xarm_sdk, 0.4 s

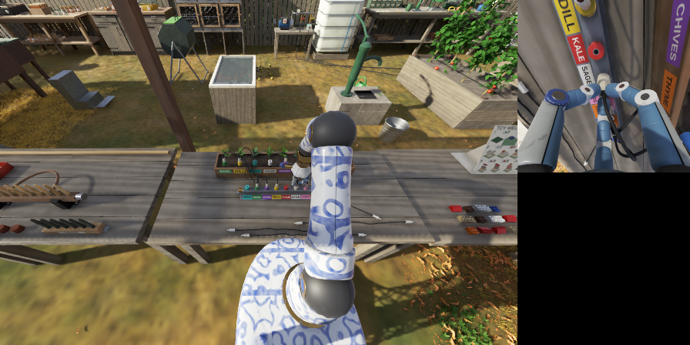R 539 -52 92, 1 0 -100, 75 -66 1, 10, tips 0 -13 146, 10 5 146, -12 7 146. Base. Head 0 51. Camera 16 151 825, 63 0 -78, 0 -100 0
arm.set_servo_cartesian([539.1, -52.3, 91.9, 179.6, -0.4, 48.5])
arm.set_gripper_position(57)
arm.move_thumb(0.0, -13.2, 146.0)
arm.move_index(10.3, 5.1, 145.8)
arm.move_middle(-11.9, 6.7, 145.8)
base.move(0.0, 0.0, 0.0)
head.move(-0.3, 51.1)

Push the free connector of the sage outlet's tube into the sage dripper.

arm.set_servo_cartesian([537.3, -55.2, 139.9, 180.0, -0.1, 49.5])
arm.set_gripper_position(108)
arm.move_thumb(0.0, -16.7, 146.5)
arm.move_index(15.2, 9.5, 146.8)
arm.move_middle(-14.4, 7.8, 146.8)
base.move(0.1, 0.1, 0.0)
head.move(-0.2, 51.1)
